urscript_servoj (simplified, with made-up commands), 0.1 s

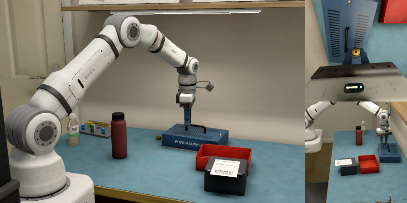R joints 20 50 70 0 60 -117, 693 -228 106, 1 -1 -100, -99 -13 -1, 24. Torso joints 479. Base. Camera -681 -627 546, 90 36 -24, 37 -93 -2
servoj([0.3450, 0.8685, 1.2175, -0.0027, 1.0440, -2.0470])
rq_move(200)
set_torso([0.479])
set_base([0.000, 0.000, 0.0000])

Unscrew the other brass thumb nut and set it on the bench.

servoj([0.2641, 0.7959, 1.3595, -0.0043, 0.9746, -1.9302])
rq_move(255)
